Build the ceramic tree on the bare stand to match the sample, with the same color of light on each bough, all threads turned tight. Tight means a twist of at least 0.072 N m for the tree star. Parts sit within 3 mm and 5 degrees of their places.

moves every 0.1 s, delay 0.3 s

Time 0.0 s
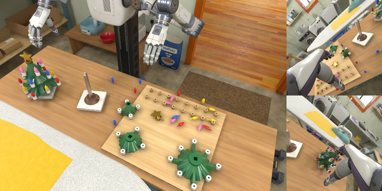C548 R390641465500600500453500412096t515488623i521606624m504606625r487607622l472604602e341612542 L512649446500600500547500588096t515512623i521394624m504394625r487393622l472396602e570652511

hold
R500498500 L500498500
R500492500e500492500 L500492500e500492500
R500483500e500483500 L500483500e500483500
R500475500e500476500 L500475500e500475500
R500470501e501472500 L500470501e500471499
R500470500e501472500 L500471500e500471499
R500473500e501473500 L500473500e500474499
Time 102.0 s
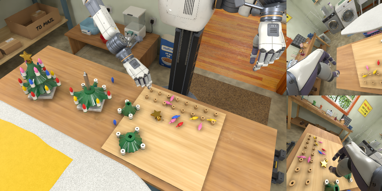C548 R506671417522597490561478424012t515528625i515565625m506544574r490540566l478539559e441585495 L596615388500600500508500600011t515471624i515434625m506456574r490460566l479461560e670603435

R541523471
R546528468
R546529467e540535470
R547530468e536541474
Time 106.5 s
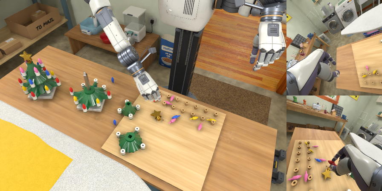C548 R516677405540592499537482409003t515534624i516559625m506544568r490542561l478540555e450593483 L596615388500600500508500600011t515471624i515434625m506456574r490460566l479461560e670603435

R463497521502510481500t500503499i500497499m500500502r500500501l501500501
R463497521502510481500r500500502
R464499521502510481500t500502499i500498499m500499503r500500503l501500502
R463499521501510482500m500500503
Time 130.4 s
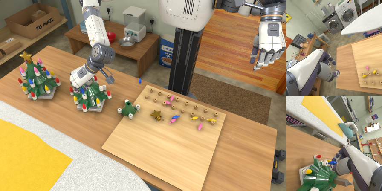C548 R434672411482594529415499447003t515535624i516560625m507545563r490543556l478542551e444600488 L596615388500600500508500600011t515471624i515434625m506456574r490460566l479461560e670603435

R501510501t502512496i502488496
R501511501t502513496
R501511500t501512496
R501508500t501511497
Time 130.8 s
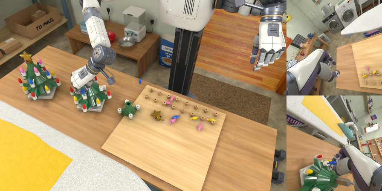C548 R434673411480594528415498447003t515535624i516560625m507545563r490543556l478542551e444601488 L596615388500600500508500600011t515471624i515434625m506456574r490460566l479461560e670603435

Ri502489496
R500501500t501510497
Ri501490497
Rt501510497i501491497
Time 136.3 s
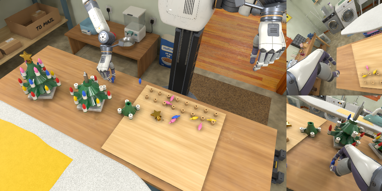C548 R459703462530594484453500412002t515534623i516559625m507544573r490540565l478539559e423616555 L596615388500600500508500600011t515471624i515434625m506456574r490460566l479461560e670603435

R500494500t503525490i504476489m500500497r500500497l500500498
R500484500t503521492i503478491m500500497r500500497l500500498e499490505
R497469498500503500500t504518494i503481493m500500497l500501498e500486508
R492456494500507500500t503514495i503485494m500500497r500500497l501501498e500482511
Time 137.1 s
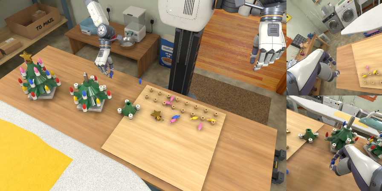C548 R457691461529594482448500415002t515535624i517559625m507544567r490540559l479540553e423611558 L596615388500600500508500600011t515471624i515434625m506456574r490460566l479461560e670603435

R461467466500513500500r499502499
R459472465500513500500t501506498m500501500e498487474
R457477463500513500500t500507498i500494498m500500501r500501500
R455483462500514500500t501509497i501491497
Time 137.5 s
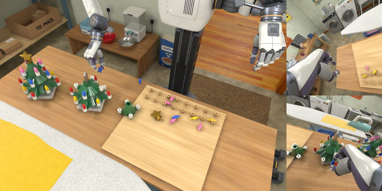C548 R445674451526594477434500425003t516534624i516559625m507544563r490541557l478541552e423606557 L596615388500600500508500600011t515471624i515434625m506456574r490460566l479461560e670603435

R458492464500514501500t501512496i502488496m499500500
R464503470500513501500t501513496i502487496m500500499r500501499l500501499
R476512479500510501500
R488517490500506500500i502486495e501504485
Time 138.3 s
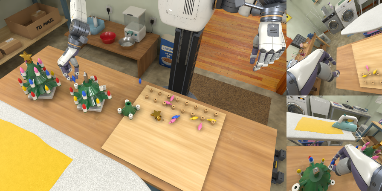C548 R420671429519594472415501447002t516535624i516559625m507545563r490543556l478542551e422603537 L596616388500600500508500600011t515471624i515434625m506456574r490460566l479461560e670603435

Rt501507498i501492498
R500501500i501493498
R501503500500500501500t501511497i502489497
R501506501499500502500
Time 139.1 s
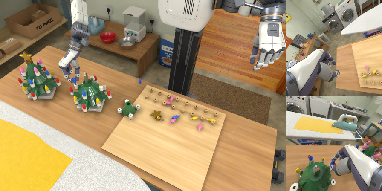C548 R420673429517594471415499447003t516534624i516559625m507545563r490543556l478542551e422604536 L596615388500600500508500600011t515471624i515434625m506456574r490460566l479461560e670603435

R500507499i500495499m500500502r500499502l501499502
Rt501504499i501496499m500500503
Rt501503499i501497499m500500503r500499503l500499502
Rt500502499i500498499m500499504r500499503l500499503
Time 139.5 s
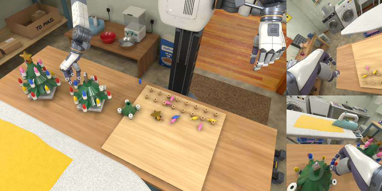C548 R420677429517594470415498447003t515534624i516559625m507545563r490543556l478541551e422606535 L596615388500600500508500600011t515471624i515434625m506456574r490460566l479461560e670603435

Rr500499503
Rt500501500i500499500m500500501r500500501l500500501
Rt500500501i501500500m500500498r500500498l500501498
Rt500498500i500502500l500501498
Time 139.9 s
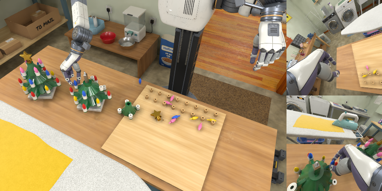C548 R420677429517594470415498447004t516533624i516560625m507544568r490541560l478540554e422606535 L596615388500600500508500600011t515471624i515434625m506456574r490460566l479461560e670603435

Rt500496500i499504500m500500498
Rt500494500i499506500m500500501r500500501l500499501
Rt500495500m499501504r500500503l501498503
Rr500500504l501499504
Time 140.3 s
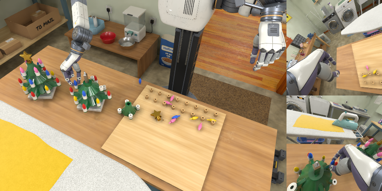C548 R420677429517594470415498447006t515532625i516561625m507544566r490541559l478541553e422606535 L596615388500600500508500600011t515471624i515434625m506456574r490460566l479461560e670603435

R500500500m500501504r499500504l501499504
R499494501m500500502l500500503
R498484503m500500502r500500502
R500471507499497499500m500500502r500500502l500500501e499486517
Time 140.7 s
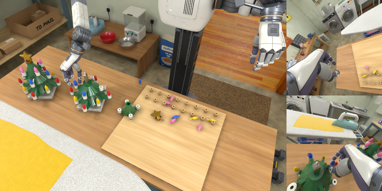C548 R420677429517594470415498447014t515527625i515567625m506544570r490541562l479539557e422606535 L596615388500600500508500600011t515471624i515434625m506456574r490460566l479461560e670603435

R505460513498492496500
R517461518497488494500m500500502r500499501
R533470523496485493500
R546486524496484493500m500499501
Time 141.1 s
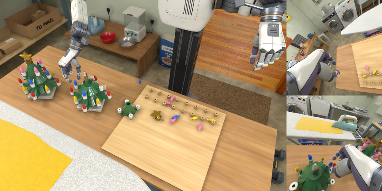C548 R420670431518594470416499445014t515527624i515567625m506544572r490541565l478539559e422604538 L596615388500600500508500600011t515471624i515434625m506456574r490460566l479461560e670603435

R552499523496484493500
R554509521496485493500
R554516520496486493500
R554520519496486493500
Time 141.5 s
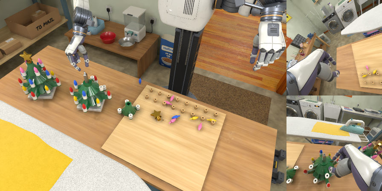C548 R434660439532590470428502430014t515527624i515567625m507544574r490540566l478539559e422602551 L596615388500600500508500600011t515471624i515434625m506456574r490460566l479461560e670603435

R552523518496486493500e501507506
R552525517496486493500e500506500
R552527516496486493500
R551530515497486493500
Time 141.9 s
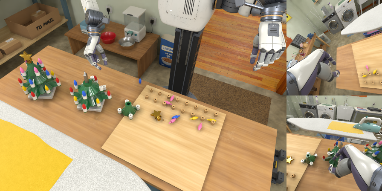C548 R455666447545585473443504418014t515527624i515567625m507543574r490540566l478539559e423605557 L596615388500600500508500600011t515471624i515434625m506456574r490460566l479461560e670603435

R549531515497486494500
R548534514496485493500
R546537514496485493500
R541538512496486493500
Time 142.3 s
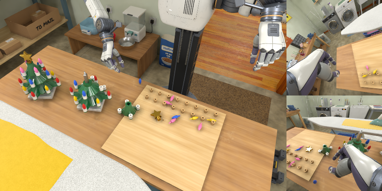C548 R475676453556580478459504409014t515527624i515567625m507543574r490540566l478539559e423609557 L596615388500600500508500600011t515471624i515434625m506456574r490460566l479461560e670603435

R532537509496487494500
R520532505497490495500
R509526502498494497500
R503516501499497499500
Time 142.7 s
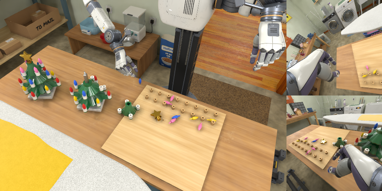C548 R492690459567573486478502403014t515527624i515567625m507543574r490540566l478539559e423618551 L596615388500600500508500600011t515471624i515434625m506456574r490460566l479461560e670603435

R500508500
hold
hold
hold
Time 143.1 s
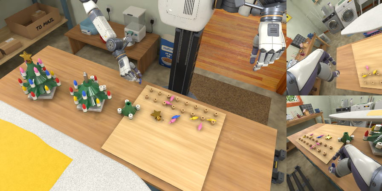C548 R496699460570571490486500401014t515527624i515567625m507543574r490540566l478539559e424625547 L596615388500600500508500600011t515471624i515434625m506456574r490460566l479461560e670603435

R500504501
R500509501
R500513501501500500500
R500512500
R500508500
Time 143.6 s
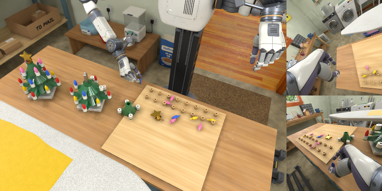C548 R496700460570571490486500401014t515527624i515567625m507543574r490540566l478539559e424626547 L596615388500600500508500600011t515471624i515434625m506456574r490460566l479461560e670603435

hold
hold
hold
Rt500505500i500495500
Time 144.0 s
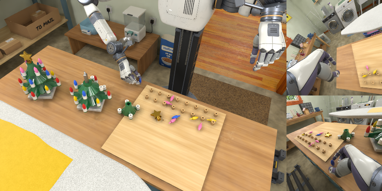C548 R496704460570571491486501401014t515527624i515567625m507543574r490540566l478539559e425628546 L596615388500600500508500600011t515471624i515434625m506456574r490460566l479461560e670603435

hold
Rt500505500i500495500
Rt500504499i500496499
Rt501515495i502484495m500500498r500500498l500500499
Rt500505498i501494498m499500500r500501500l501500500
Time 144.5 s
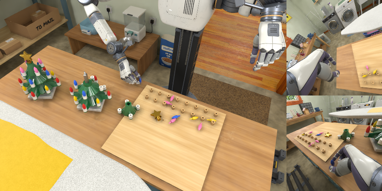C548 R496704460570571490486501401008t515531625i515563626m507543574r490540566l478539559e425629546 L596615388500600500508500600011t515471624i515434625m506456574r490460566l479461560e670603435

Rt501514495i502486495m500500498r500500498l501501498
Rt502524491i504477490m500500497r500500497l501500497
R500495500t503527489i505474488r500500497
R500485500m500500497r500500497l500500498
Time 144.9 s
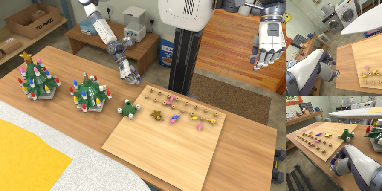C548 R496704460570571490486501401003t515534624i516559625m506543573r490541565l479539559e425629546 L596615388500600500508500600011t515471624i515434625m506456574r490460566l479461560e670603435

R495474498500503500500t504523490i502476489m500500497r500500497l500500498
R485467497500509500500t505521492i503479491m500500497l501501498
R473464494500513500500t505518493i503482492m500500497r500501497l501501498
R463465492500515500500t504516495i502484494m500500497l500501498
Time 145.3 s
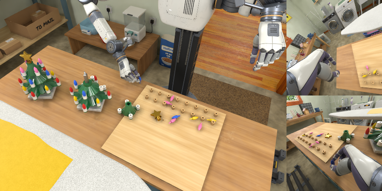C548 R496700460570571490486501401000t514535623i517558625m506543569r490540561l479539555e425627546 L596615388500600500508500600011t515471624i515434625m506456574r490460566l479461560e670603435

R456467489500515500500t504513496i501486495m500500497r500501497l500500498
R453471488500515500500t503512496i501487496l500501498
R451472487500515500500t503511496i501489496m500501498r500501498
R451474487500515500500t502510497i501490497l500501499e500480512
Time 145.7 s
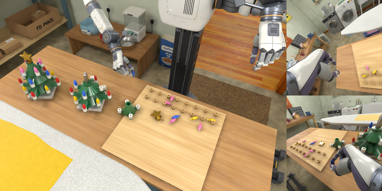C548 R485687457567571479469501405002t515535624i517559625m507544565r490541558l479540553e424620554 L596615388500600500508500600011t515471624i515434625m506456574r490460566l479461560e670603435

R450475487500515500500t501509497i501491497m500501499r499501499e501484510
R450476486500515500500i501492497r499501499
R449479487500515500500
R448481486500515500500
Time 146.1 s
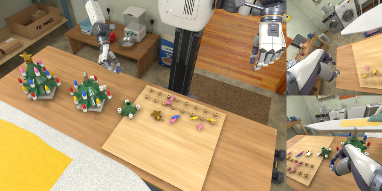C548 R466677451562571466451501413003t517534624i516559625m507544563r490542556l479541551e424612561 L596615388500600500508500600011t515471624i515434625m506456574r490460566l479461560e670603435

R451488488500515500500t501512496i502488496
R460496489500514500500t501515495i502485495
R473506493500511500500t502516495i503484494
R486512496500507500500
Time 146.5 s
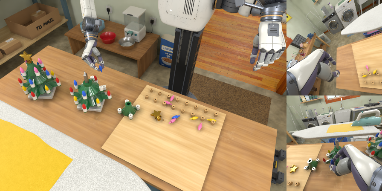C548 R446669446554571454435501424003t516534624i516559625m507545563r490543556l478542551e424609564 L596615388500600500508500600011t515471624i515434625m506456574r490460566l479461560e670603435

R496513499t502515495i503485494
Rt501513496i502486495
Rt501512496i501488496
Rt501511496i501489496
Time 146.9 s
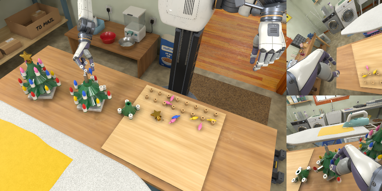C548 R437671443548571448426501433002t516535624i516559625m507545563r490543556l478542551e424610563 L596615388500600500508500600011t515471624i515434625m506456574r490460566l479461560e670603435

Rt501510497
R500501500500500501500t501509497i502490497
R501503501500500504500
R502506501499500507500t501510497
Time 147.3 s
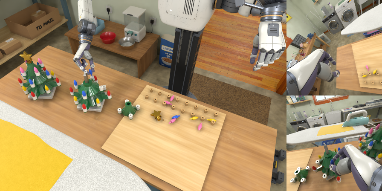C548 R437672443548571448425501433003t516535624i516559625m507545563r490543556l478542551e424611562 L596615388500600500508500600011t515471624i515434625m506456574r490460566l479461560e670603435

R502509501
R501510500
R500511500t501509498i501491497
R499511500
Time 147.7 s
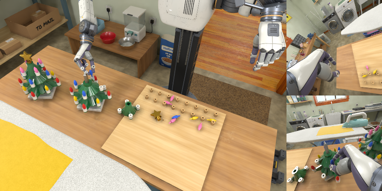C548 R437673443543573447425496433003t516534624i516559625m507545563r490543556l478542551e424612562 L596615388500600500508500600011t515471624i515434625m506456574r490460566l479461560e670603435

Rt501508498
Ri501492498
R500501501t500506498i501494498
Rt499505498i500495498m500500501r500500501l500500501
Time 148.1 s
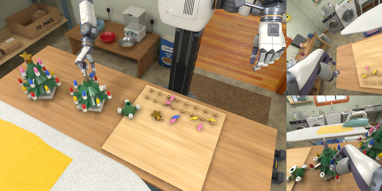C548 R437678443543573447426496433003t516534624i516559625m507545563r490543556l478542551e424614562 L596615388500600500508500600011t515471624i515434625m506456574r490460566l479461560e670603435

R500501500t499504499i500496499m500500502r500500502
Rt500502500i500498500m500500501r500500501
R500501500t501500500i501500500m500500499r500500499l500500499
Rt500498500i500502500
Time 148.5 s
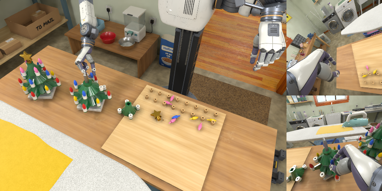C548 R437678443543573447425496433003t516534624i516560625m507545563r490542556l478542551e424614562 L596615388500600500508500600011t515471624i515434625m506456574r490460566l479461560e670603435

Rt500496500i500504500
Rt500495500i500504500
Rt500496500i500503500m500500502r500499502l501500501
Rt499498500i499502500m500499505r500499504l500500503
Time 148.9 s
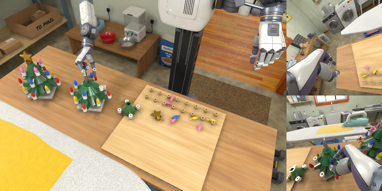C548 R437678444543573447425496434006t517533624i516561626m507545563r490542556l478542551e424614561 L596615388500600500508500600011t515471624i515434625m506456574r490460566l479461560e670603435

Rm500498507l501497504
R498495502m500499506r500499506l501498505
R495485506t499500500m500501504r500499505l500499502
R499479506500497502500m499501504r500499504l500500502
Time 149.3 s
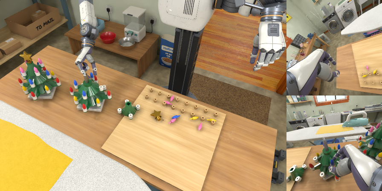C548 R437678443543573447425496434012t516528624i516565626m507544566r490541559l478541553e424614561 L596615388500600500508500600011t515471624i515434625m506456574r490460566l479461560e670603435

R510480501501492506500m499500502r500500502l500500502
R527487492503487509500m500500502r500500502e496490489
R543495483504485510500m500500502l501500502
R553500477504484511500
